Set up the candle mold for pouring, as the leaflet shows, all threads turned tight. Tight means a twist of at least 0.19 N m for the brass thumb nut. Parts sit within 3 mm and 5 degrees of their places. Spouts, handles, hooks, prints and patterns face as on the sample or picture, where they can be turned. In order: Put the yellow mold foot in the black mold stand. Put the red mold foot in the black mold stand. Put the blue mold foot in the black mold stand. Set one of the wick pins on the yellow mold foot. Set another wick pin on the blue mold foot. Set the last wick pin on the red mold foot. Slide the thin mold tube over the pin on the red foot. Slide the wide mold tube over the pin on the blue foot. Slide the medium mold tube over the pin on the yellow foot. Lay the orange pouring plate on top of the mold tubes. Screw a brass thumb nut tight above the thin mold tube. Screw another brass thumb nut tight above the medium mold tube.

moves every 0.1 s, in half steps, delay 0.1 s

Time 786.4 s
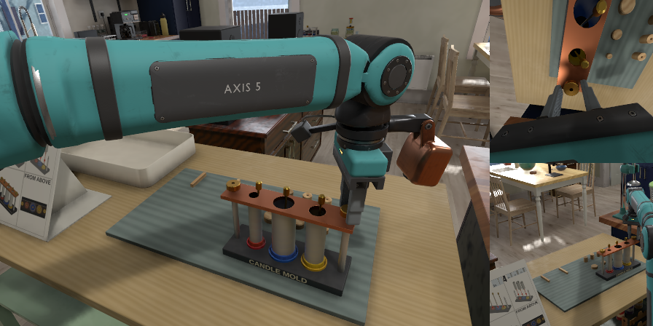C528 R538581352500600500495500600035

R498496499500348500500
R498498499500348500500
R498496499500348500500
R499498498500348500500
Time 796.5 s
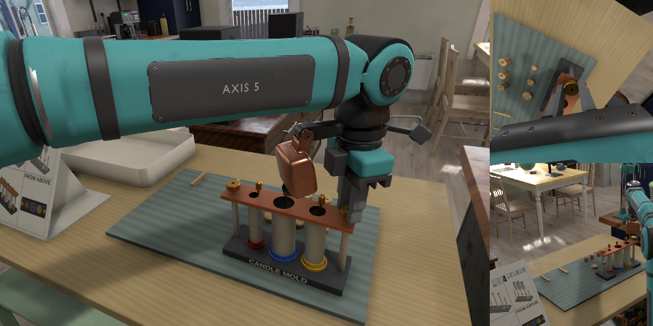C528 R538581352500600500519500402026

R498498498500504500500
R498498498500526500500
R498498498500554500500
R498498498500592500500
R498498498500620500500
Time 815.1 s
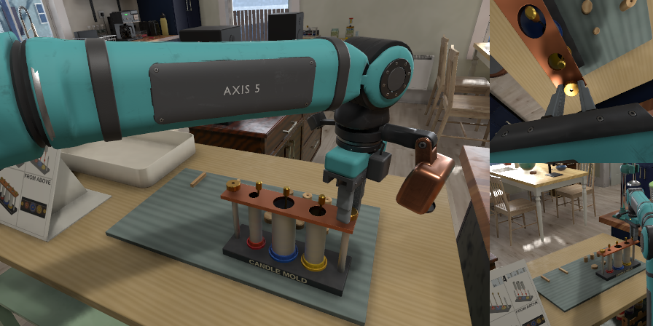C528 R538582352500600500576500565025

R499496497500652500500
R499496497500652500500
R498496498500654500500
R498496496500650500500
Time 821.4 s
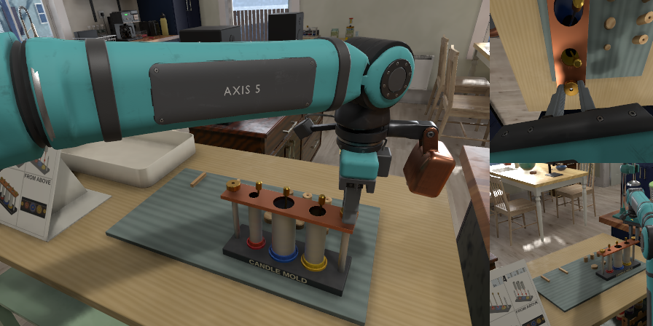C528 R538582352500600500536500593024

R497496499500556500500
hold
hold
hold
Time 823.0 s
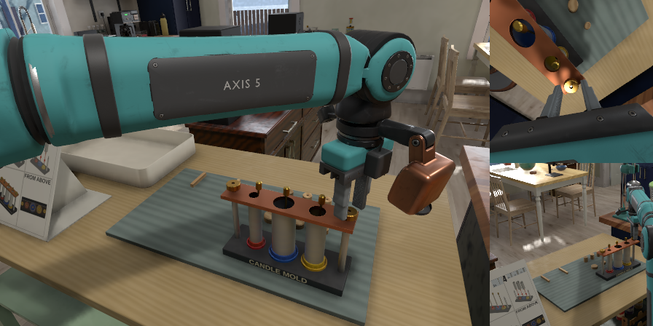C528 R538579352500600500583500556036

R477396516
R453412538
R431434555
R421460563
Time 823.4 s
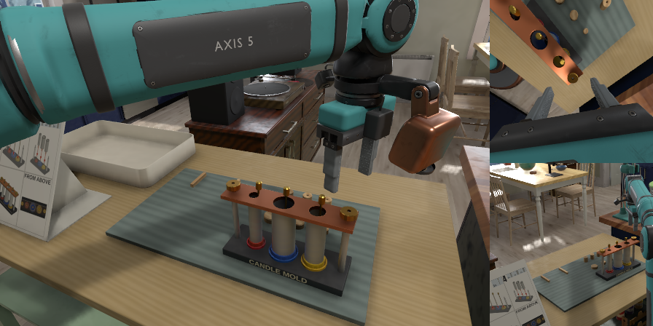C528 R536564354500600500583500556071

R426478559
R444490544
R461494529
R477496516
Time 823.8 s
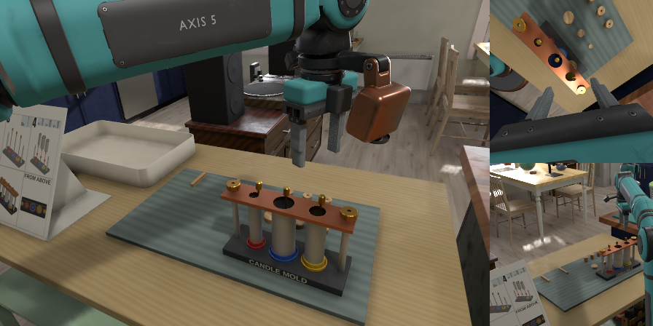C528 R525559363500600500583500556071

R487496508
hold
hold
hold
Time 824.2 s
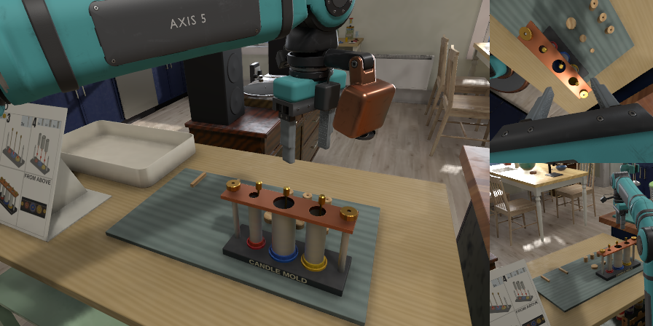C528 R522559366500600500583500556071

R502506494501500498460
R509516487501500498460
R523538477501500498460
R531556468500500500460
R532570471500500500469
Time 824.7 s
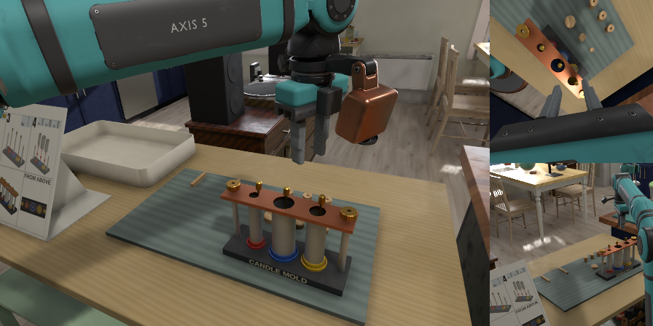C528 R523561364500600500583500556031

R524572475
R513558485
R504540491
R499522497
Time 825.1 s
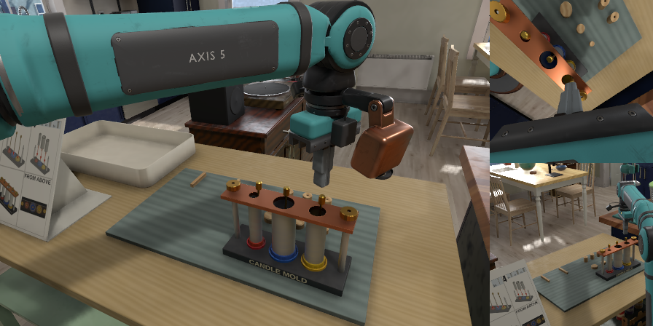C528 R528573360500600500583500556000

R498512499
R498506499
R498504499
hold
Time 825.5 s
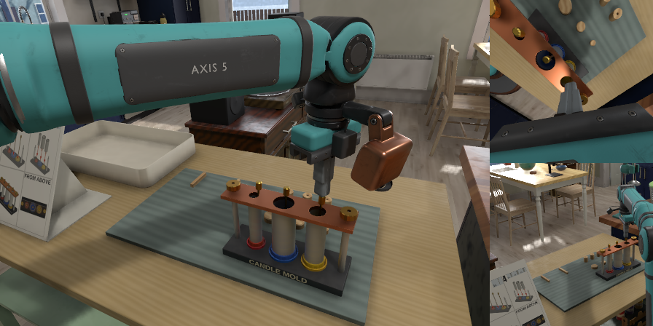C528 R528576360500600500583500556000

R497502498
R495502497
R493500496
R490500493
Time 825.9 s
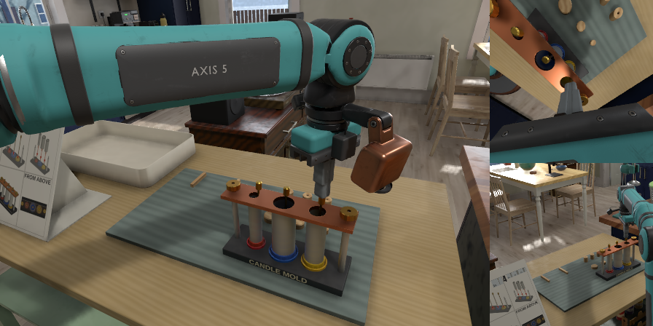C528 R528577360500600500583500556000

R488500492
R487500491
R485500490
R487500491
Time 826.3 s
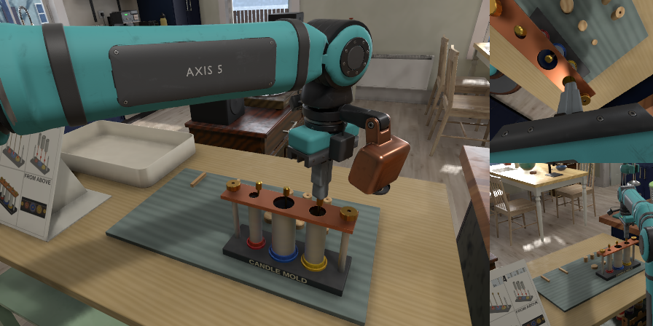C528 R527577359500600500583500556000

R488500492
hold
hold
R497496498
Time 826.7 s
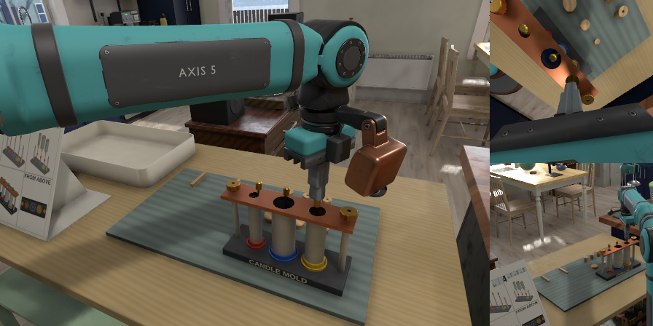C528 R526577358500600500583500556000

R497490498
R492482502
R482474509
R463474526
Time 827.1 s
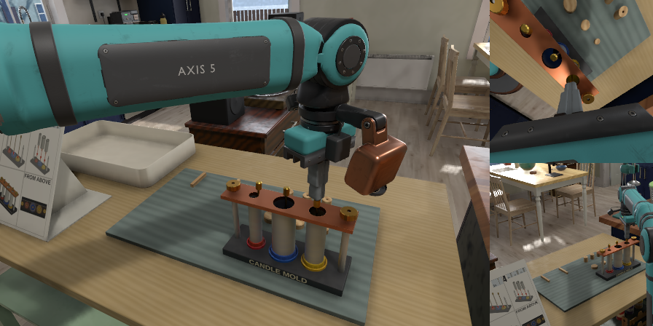C528 R525576358500600500583500556000

R447480544
R439492551
R441504547
R458512534
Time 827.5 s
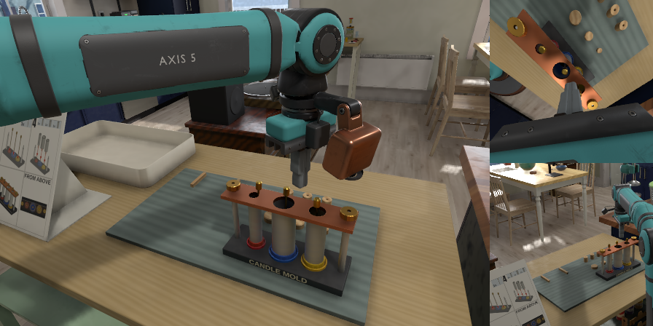C528 R518573364500600500583500556000

R472514520
R487512508
R493506503
R497504501
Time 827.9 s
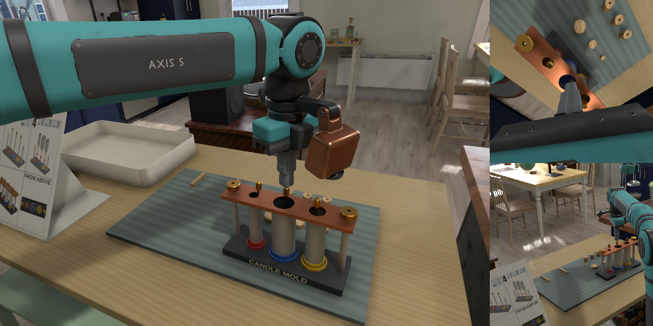C528 R514576368500600500583500556000

R496504499
R497504498
R497504498
hold
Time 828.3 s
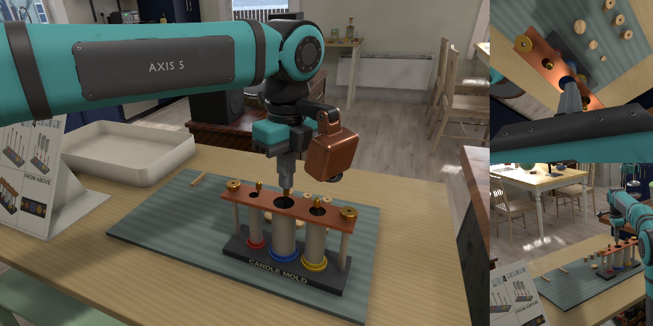C528 R514577368500600500583500556000

R496500495
R493500493
R491500489
R489500488
R490500486
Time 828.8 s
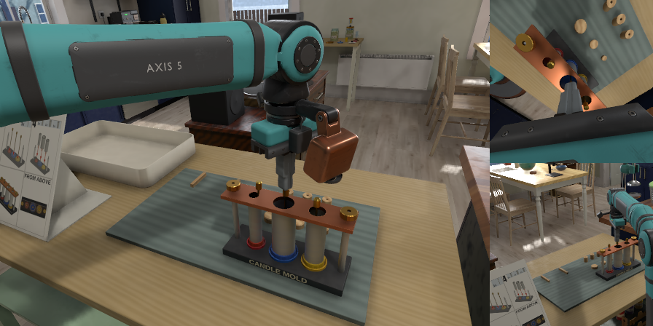C528 R513577367500600500583500556000

R491500489
R492500490
hold
hold
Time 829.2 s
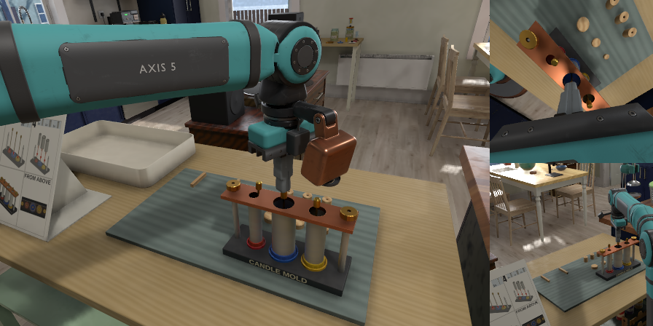C528 R512577365500600500583500556000

R497496498
R496492499
R492482502
R486474507
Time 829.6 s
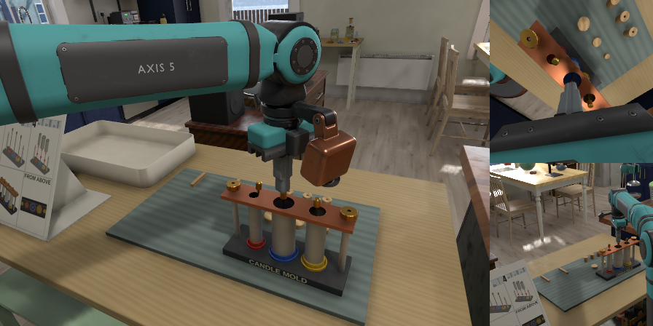C528 R512576365500600500583500556000

R468474522
R454480536
R444492544
R447504544
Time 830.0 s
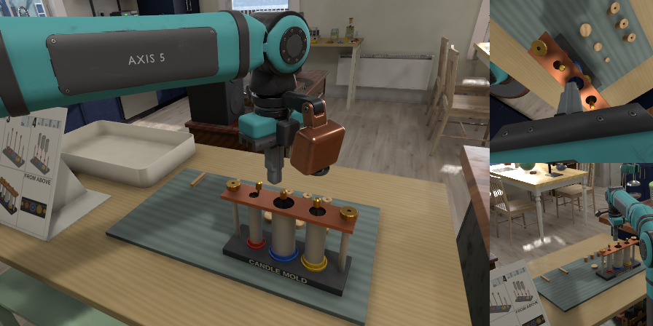C528 R508573369500600500583500556000

R460512531
R475516519
R488512507
R493506503
